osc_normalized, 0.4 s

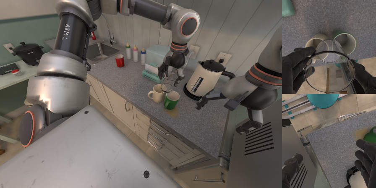R 405 -54 218, 0 0 -100, 26 97 0, 103, tips 0 -62 145, 23 60 147, 0 59 146, -23 60 147. L 509 182 190, 0 1 -100, -27 -96 0, 69, tips 0 45 145, 23 -35 146, 0 -42 147, -23 -37 147. Base. Camera 112 49 497, 53 43 -73, 63 -78 0

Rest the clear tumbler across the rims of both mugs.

[0.000, 0.000, 0.000, 0.000, 0.000, 0.000, -0.65, 0.000, 0.000, 0.000, 0.000, 0.000, 0.000, 0.000, 0.000, 0.000, 0.000, 0.000, 0.000, -0.002, -0.021, -0.028, 0.001, -0.003, 0.007, 0.14, 0.000, 0.000, 0.000, 0.000, 0.000, 0.000, 0.000, 0.000, 0.000, 0.000, 0.000, 0.000, 0.000, 0.000, 0.000]
